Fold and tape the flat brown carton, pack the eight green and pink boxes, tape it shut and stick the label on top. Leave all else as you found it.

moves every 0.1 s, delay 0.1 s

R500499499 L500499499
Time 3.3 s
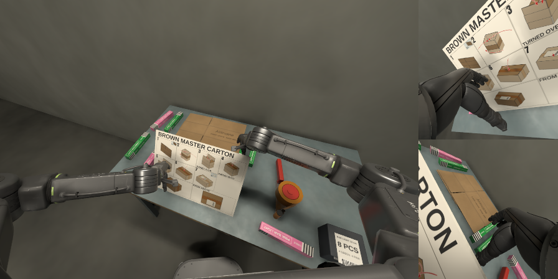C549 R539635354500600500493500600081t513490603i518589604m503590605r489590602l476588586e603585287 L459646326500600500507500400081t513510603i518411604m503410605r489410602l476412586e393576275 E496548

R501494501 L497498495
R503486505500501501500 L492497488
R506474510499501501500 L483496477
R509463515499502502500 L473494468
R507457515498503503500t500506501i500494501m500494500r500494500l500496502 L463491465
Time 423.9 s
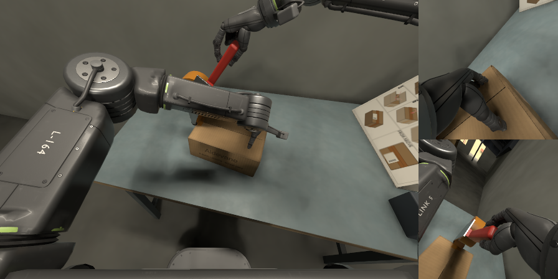C550 R515541350476597506413476543018t512525604i519555605m506556606r491536547l482535543e596510287 L541599338501600503460503409081t512511602i517412605m503410605r489410603l477412585e458537310 E500550

R522503491500500501500 Lm500512503
R519503493500500501500 Lt502496501
R514503494502500505500
R510503496504500508500 L499506499m501513502
R507503497504501509500 L498499498
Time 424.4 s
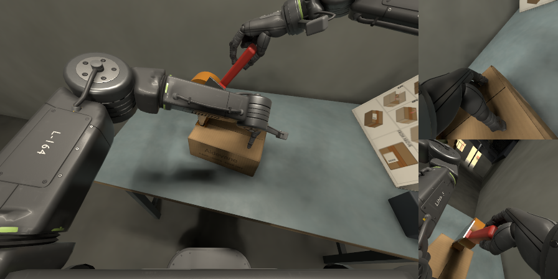C550 R523541347469595509415468542017t512524604i518553605m506555605r491536547l482535543e606515282 L541599339501600503460504409081t512510602i517412605m503410606r489410603l477412585e457537310 E500550

R505502498504501508500 L496491493t502495501
R502500498t504536482i498479491m498479489 L490488478t502497501m500512501e492486498
L483488464500499500500t500502501m500504500
L477494457503499499500t499504500m500492498
L474500460506500497500m500489499
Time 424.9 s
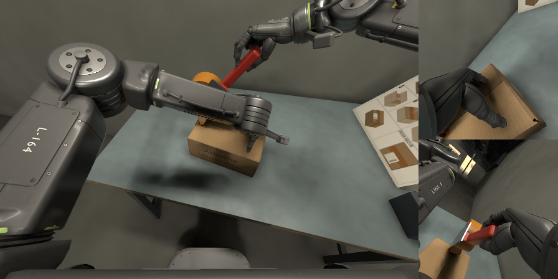C550 R524542346461591513419459541016t510524604i524550605m507554605r491536547l482535543e610519278 L537596330501600503460503408079t514508604i517412605m503421607r489410603l477412585e454533309 E500550

Rt507537482i492483492m497478488 L474505469511500495500m500491499
L476508477515500493500e487496499
L477509482518500492500e495493498
Rt507537481i500479490 L478509485519500492500e499497499
L481509488517500493500e505496499
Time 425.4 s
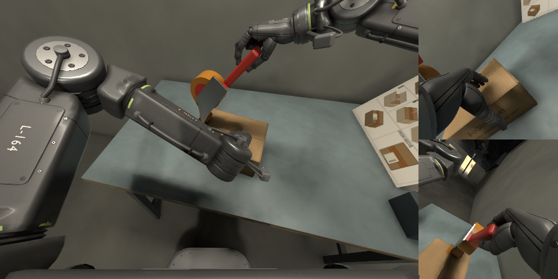C550 R524542346461591513419459541016t511523604i515552605m505552605r491536547l482535543e611520278 L527599319510597524462526411081t513510603i517412605m503411606r489410603l477412585e448531309 E500550

L485509490514500494500e519484495
L490511494509500496500e523479494
Rt505538481m500481489 L494513496e524484494
L496514498e517494497
L497514499e513500499
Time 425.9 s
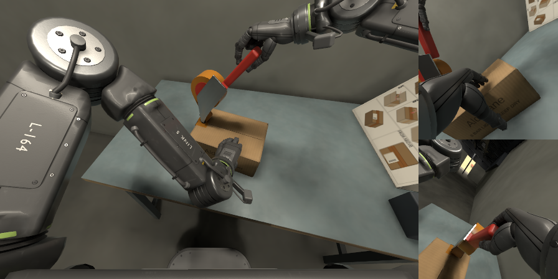C550 R524542346461591513419459541016t512523604i513552605m504552605r491536547l482535543e611520278 L522603317517591539464542417081t513510603i517412605m503411606r489410603l477412585e454526307 E500550

hold
L499506499
hold
Rt503538481 Lm500504501
Li500502501m500505501
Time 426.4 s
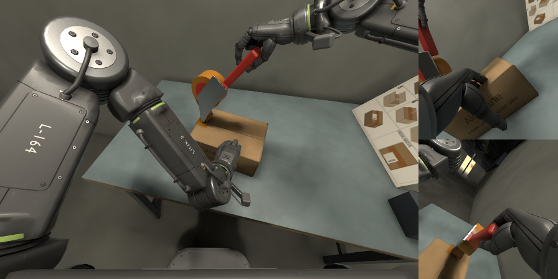C550 R524542347461591513419459541016t512523604i513552605m503552605r491536547l482535543e611520279 L522605317517590540464544417081t513510603i517409604m503407604r489410602l477412585e458526307 E500550

Lr500500499
R498500500498500497500 Lm500506501
R497499500497499493500 Li501503501
R496499501495499489500 Lm501507502
R498499500494499488500 Li501504501m501508502r500500501
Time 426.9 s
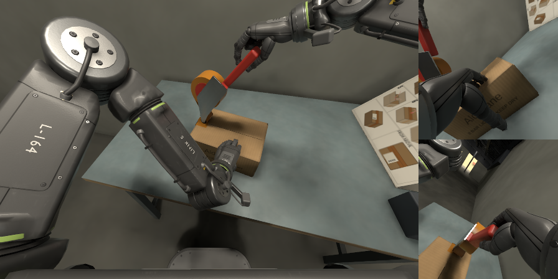C550 R524542347465593511417463541017t511523604i514552605m503552605r491536547l482535543e610518280 L522605317517590540465544418081t513510603i518409604m503407604r489410601l477412585e458526307 E500550

R506501494
R515504488t503537482i503477490 Li500504502m500509503
R522505483499500498500
R525506481 Li499505502m500510503r500501500
R526506481499500499500i499479491 Lm500510502
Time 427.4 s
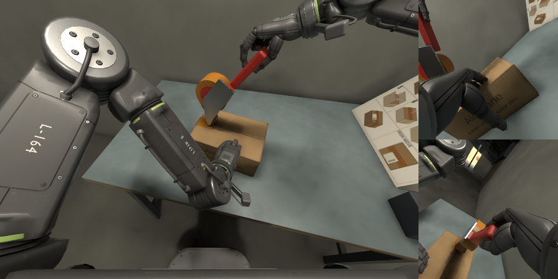C550 R529542343470595509415469542017t511524604i518553605m504554605r491536547l482535543e610517278 L522605317517590541465544418081t513510603i518410604m503408605r489409602l477412585e458526307 E500550

R526506482499499499500 Li500505502m500511502
R528506483499499499500
R529506484499499499500 Lm500511502
R530506485499500499500 Lm500512502
R530506486499500499500
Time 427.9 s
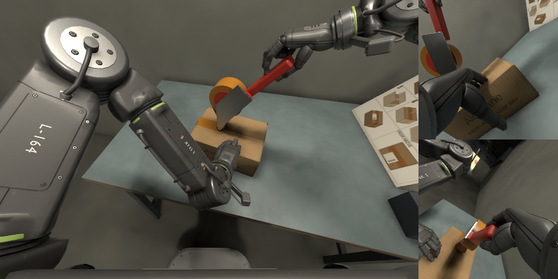C550 R542543336466594510416465541017t511524604i517554605m504554605r491536547l482535543e620524268 L522605317517590541465544418081t513510603i518411604m503408605r489410602l477412585e458526307 E500550

R530506486499500499500
R530506486499499499500 Lm500512502
R530506486499499499500 Lm500513502
R530506486 Li500505502
R529506486499500499500
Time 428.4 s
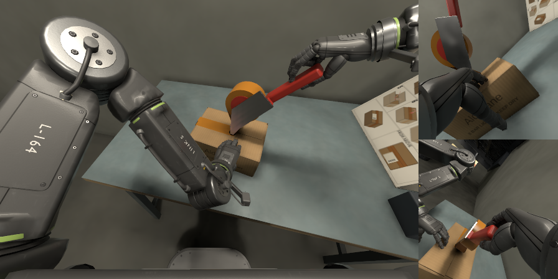C550 R555544330462592512417461541017t511524604i517554605m504554605r491536547l482535543e627533258 L522605317518590541465544418081t513510603i518411604m503409605r489410602l477412585e458526307 E500550

R529505486 Lm500514502
R530505486499499499500
R530505487
R530506487499500499500 Lm500515502
R529506487499500499500
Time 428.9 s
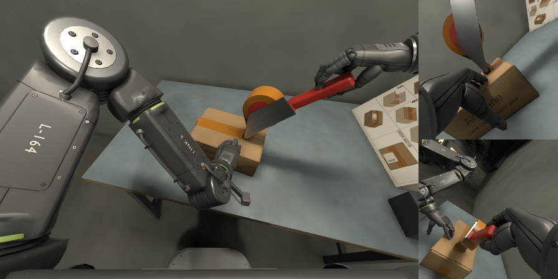C550 R568546324459590513419457540017t511524604i517554605m504554605r491536547l482535543e631541248 L522605317518590541465544418081t513510603i518411604m503409605r489410602l477412585e458526307 E500550

R527505488
R523504489499500498500 L499505499
R515504492501500500500 Lm501516502
R508504495502500503500
R505505497504500508500 Li500504501
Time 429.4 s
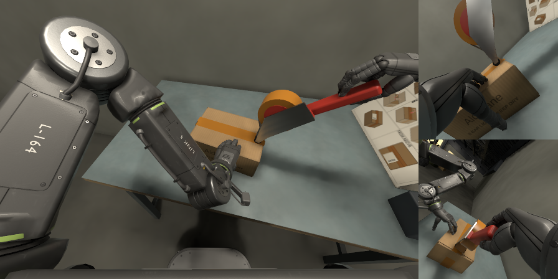C550 R578547320455588515421453539017t511524604i517554605m504554605r491536547l482535543e632548241 L522605317518590541465545418081t513510603i518411604m503409605r489410602l477412585e458526307 E500550

R505505497506500512500
R506505496508500515500e499520484 Lm500517502
R506504495509501516500e499522484
R505502495511501517500e498523484
R504501495512501516500
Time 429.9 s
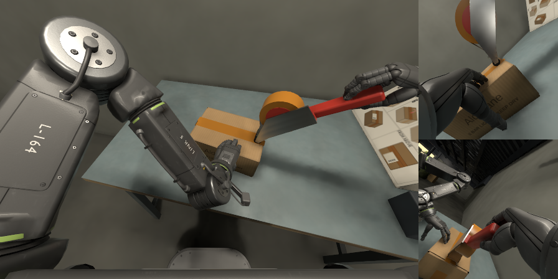C550 R580549319438575524433434534016t510524604i517552605m504553605r491536547l482535543e632555235 L522605317518589541465545418081t513510603i518411604m503409605r489410602l477412585e457525307 E500550

R506499493511501514500
R508499492510501511500 Lm501517502
R513500489508500508500 Lm501518502
R516501488507500507500t506534483i499479490m500478487
R518503488506500506500
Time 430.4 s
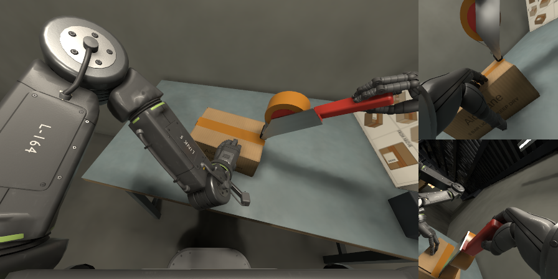C550 R584549316427559534446419523015t508525603i518553605m504554606r491536547l482535543e631564228 L522605317518589541465545418081t513510603i518411604m504409605r489410602l477412585e457526307 E500550

R518506489505500505500t508534484i497482492m500476485 Li500505501
R517510491504500505500t512534484i493493497m497474482 Li500506501
R515513492503500505500t514534484e495515491 Li500506502
R510516494503500505500t515534484i495487495m499475484e495515493 Li499507502m500519502
R506516496502500505500i496483493 Li499509502
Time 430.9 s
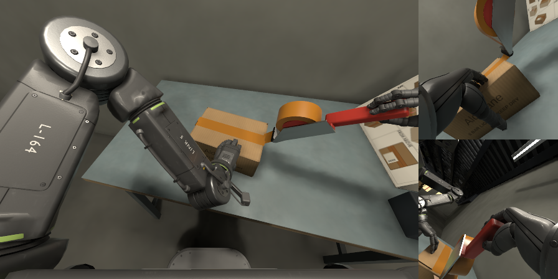C550 R592553312423552538452414519015t507526603i521552605m505555607r491536547l482535543e629569224 L522605317517589541465545418081t513510603i518412604m504410605r489410602l477412585e457526307 E500550

R502511498 Li499510502
Li500510502
Li500511502
Ri495481492m499478485 Li500511503
Li500511503
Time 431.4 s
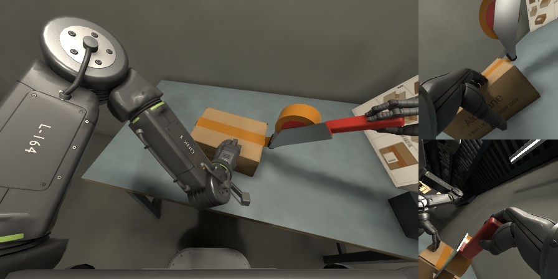C550 R593557311422549538454413518016t513525604i523553606m505553606r491536547l482535543e628572222 L522605318518589541465545418081t513510603i517414604m503410605r489410602l477412585e457525307 E500550

R499498499502500502500
hold
hold
Lm501517501
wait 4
Rt507536482i493481491
hold
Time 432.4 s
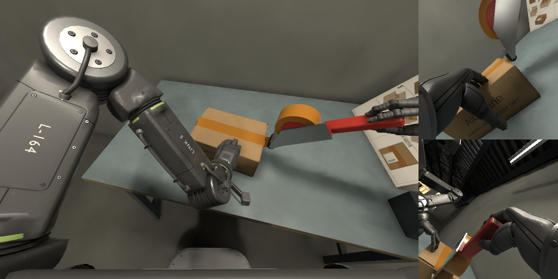C550 R593557312422548539455413517016t513524604i524552605m505553606r491536547l482535543e628572222 L522605318518589541465545418081t513510603i518414605m503411605r489410602l477412585e457525307 E500550

hold
Lm500516501
hold
Rt507536482i492480491m499478485
hold
hold
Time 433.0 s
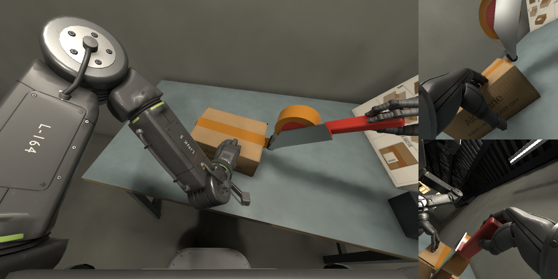C550 R593557312422548539455413517016t514524604i526552605m505552606r491536547l482535543e628572222 L522605318518589541465545418081t513510603i518414605m503411605r489410602l477412585e457525307 E500550

hold
hold
Ri489480490m500480487
hold
Lm501515501
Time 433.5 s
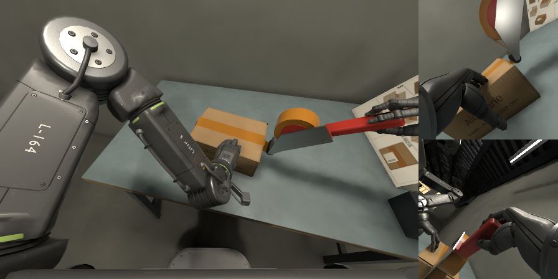C550 R593557312422548539455413517016t516523604i527551605m504551605r491536547l482535543e628572222 L522605318518589541465545418081t513510603i518414605m503411605r489410602l477412585e457525307 E500550

Ri490479490
hold
hold
Rt500537482m499483489 Li499511502
Rt494537482m499488492
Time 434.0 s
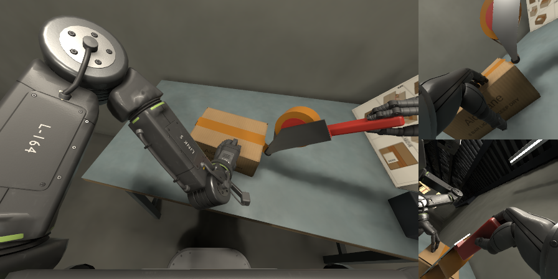C550 R593557312422548539455413517014t524523604i518553605m505546602r491536547l482535543e628572222 L522605318518589541465545418081t513510603i518414605m503411605r489410602l477412585e457525307 E500550

Rt489537482m500492494
Rt487537482i499478489m500494496
Rt486537482
Rt486537482
Rt485538481
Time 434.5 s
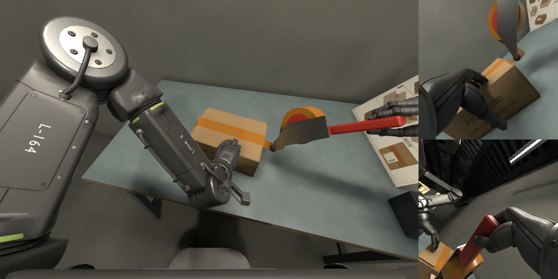C550 R593557312421548539455413518013t527523604i519552605m506544601r491536547l482535543e628572222 L522605318518589541465545418081t513510603i517414605m503411605r489410602l477412585e457525307 E500550

Lm500514501
Rt486539480i496479490
hold
Rt494538481i496480491m496485491 Lm501514501
Rt507536484i497483492m495478488
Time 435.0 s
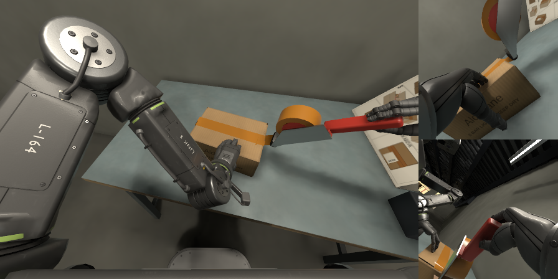C550 R593557312421548539455413518016t512523604i521551605m509552605r491536547l482535543e628572222 L522605318518589541465545418081t513510603i517414605m503411605r489410602l477412585e457525307 E500550

Rt517534485i498487493m494478487 Li500511502
Rt520535485i497488494
Rt520536484i495491495m497477486
Rt520537483i497487494 Lm501514502
Ri498484493
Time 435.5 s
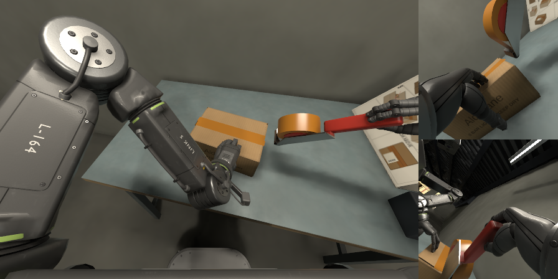C550 R593557312421548539455413517015t501524603i518549604m506554606r491536547l482535543e628572222 L522605318518589541465545418081t513510603i518413605m503411605r489410602l477412585e457525307 E500550

hold
Ri499481491m499479487
Rt506539481m500483489
Rt498539481m500487491
hold
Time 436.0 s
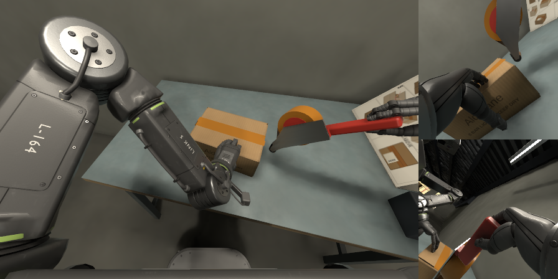C550 R593557312422548539455413517016t521521605i522551605m505546603r491536547l482535543e628572222 L522605318518589541465545418081t513510603i518413605m504410605r489410602l477412585e457525307 E500550

Rt495540481i493481491m501488493
Lm500514502
Ri492483492m502485491
Rt504540481m499480488
Rt510539481m500477486
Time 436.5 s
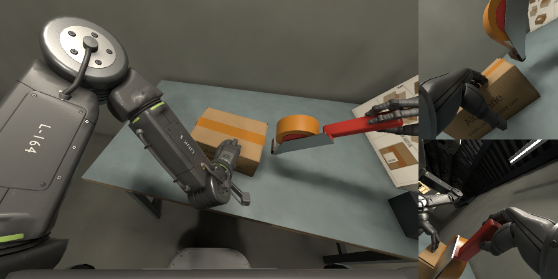C550 R593557312421548539455413517017t508522604i523548604m504554606r491536547l482535543e628572222 L522605317518589541465545418081t513510603i518413605m503410605r489410602l477412585e457526307 E500550

hold
Rt512539481i499482491m499479487
hold
hold
hold
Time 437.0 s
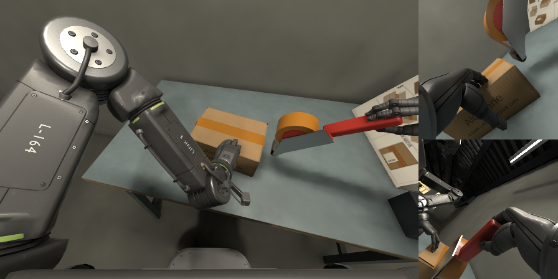C550 R593557312422548539455413517017t510522604i518551605m504552605r491536547l482535543e628572222 L522605317518589541465545418081t513510603i518413605m503410605r489410602l477412585e457525307 E500550

hold
hold
hold
R498501499502499504500t504539481m500482489
R498503499503499508500
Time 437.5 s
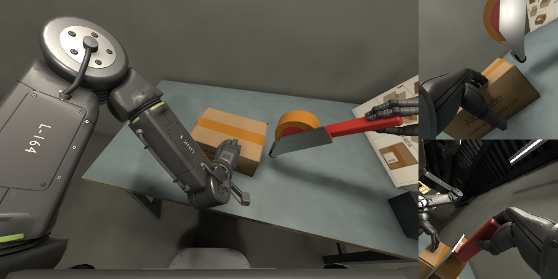C550 R593557312422548539455413517017t514521605i518551605m504551604r491536547l482535543e628572222 L522605317518589541465545418081t513510603i518413605m503410605r489410602l477412585e457525307 E500550

R498504502505498513500
R499504505506497516500t502540481m502484491
R500503509506495518500
R502501511505494518500t500540481m503485491e505491518
R502499510504495516500e509475517
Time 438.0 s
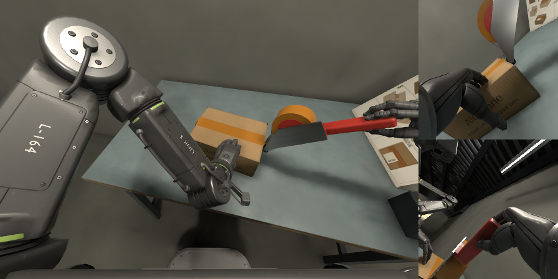C550 R592558313413532538469405511017t515520605i517551605m500548604r491536547l482535543e628574225 L522605318518589541465545418081t513510603i517413605m503410605r489410602l477412585e457525307 E500550

R500499508503497513500t501542480m504487492e510467516
R498498505503499510500e506477510 Lm501513502
Rt506543480i500483493m504484489
Li501511503
R496498499 Lm501513502
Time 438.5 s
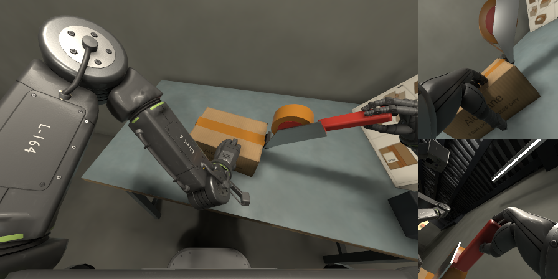C550 R594558317408520534481402508020t508518604i519550604m501550605r491536547l482535543e630565230 L522605318518589541465545418081t513510603i517413605m503410605r489410602l477412585e457525307 E500550

Rt510543480i496485494
hold
Rt514543481m501481488
hold
Rt515543480m501481487
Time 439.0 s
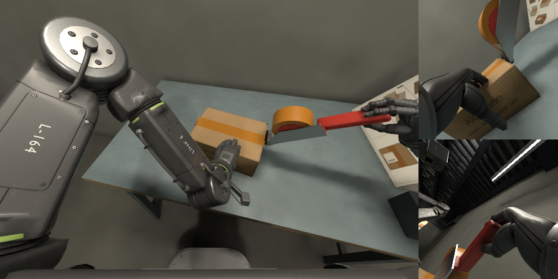C550 R594558317408520535482402508019t504519604i520549603m503552606r491536547l482535543e631565230 L522605318518589541465545418081t513510603i518413605m503410605r489410602l477412585e457526307 E500550

hold
Rt516543480 Li500511502
hold
hold
hold
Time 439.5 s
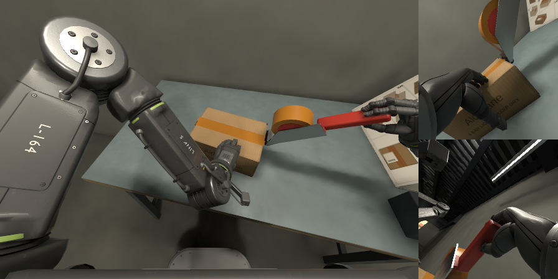C550 R594558317409520535482402508019t506519604i520549604m504551606r491536547l482535543e630565230 L522605318518589541465545418081t513510603i518413605m503410605r489410602l477412585e457526307 E500550

Rt515544479i497484494 Li499511502
hold
hold
hold
hold
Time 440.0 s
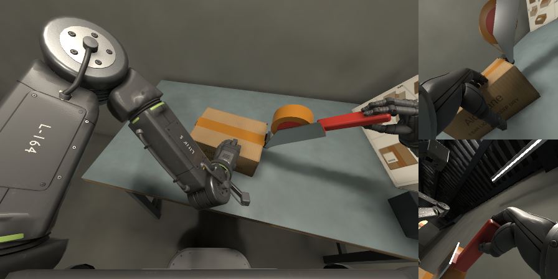C550 R594559317409520535481402507020t510518605i519550604m504550605r491536547l482535543e630565230 L522605318518589541465545418081t513510603i517413605m503410605r489410602l477412585e457526307 E500550

hold
Lm501513501
hold
hold
hold
hold
Rt513545479 Li500511503
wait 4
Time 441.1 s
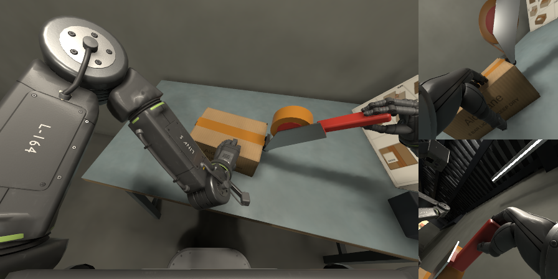C550 R593558317409520535481402507020t513517605i519551604m504550605r491536547l482535543e630564230 L522605318518589541465545418081t513510603i517413605m503410605r489410602l477412585e457526307 E500550

Rt508545479i498484494m500485490 Lm502513502
hold
Li500511502
Rt500545479i500483494
R497498498t495545479i501483493m499492494 Lm501513502
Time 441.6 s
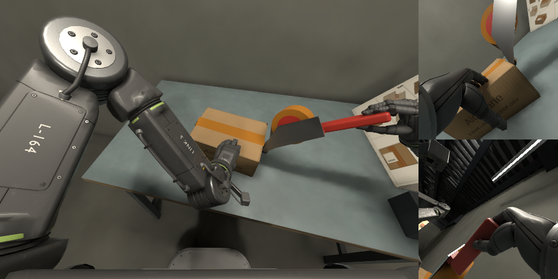C550 R593558317408520535481402507018t524517605i516551604m506543601r491536547l482535543e631564231 L522605318518589541465545418081t513510603i518413605m504410605r489410602l477412585e457526307 E500550

Rt489544479m499496497
hold
Rt487546479m498497498
hold
hold
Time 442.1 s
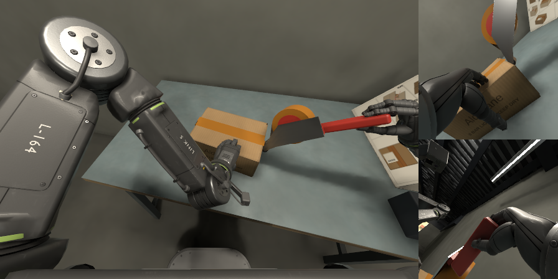C550 R593559317408520534482402508018t523516605i522550604m505544601r491536547l482535543e631564231 L522605318518589541465545418081t513510603i518413605m504410605r489410602l477412585e457526307 E500550

Rt493546479i495484494m500492496
Rt496546478m500489494
Rt501545479i496485495m500485491
Rt508544480m501482489
hold
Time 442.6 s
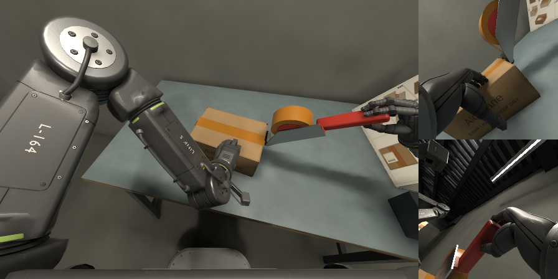C550 R593559317408519534482402508020t505518604i519550604m501552606r491536547l482535543e631564231 L522605318518589541465545418081t513510603i518413605m504410605r489410602l477412585e457526307 E500550

Rt513544480m504481489 Lm500512502
hold
hold
Rt514544479
hold
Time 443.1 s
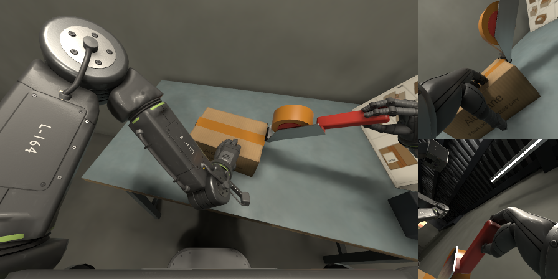C550 R593558317408519535482402507020t505518604i521549604m505552605r491536547l482535543e631565230 L522605317518589541465545418081t513510603i518413605m503410605r489410602l477412585e457526307 E500550

hold
hold
Rt514545479i496486494m499482489
hold
Rt515545478
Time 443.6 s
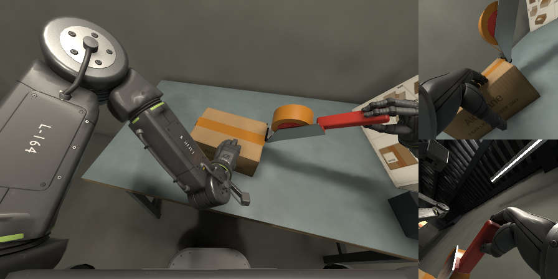C550 R594558317408519535482402507020t506518604i520549604m505552605r491536547l482535543e631565230 L522605317518589541465545418081t513510603i518413605m503410605r489410602l477412585e457526307 E500550

hold
hold
hold
Rt502546478i499483494m501489493
Rt495545479i499481493m501494497
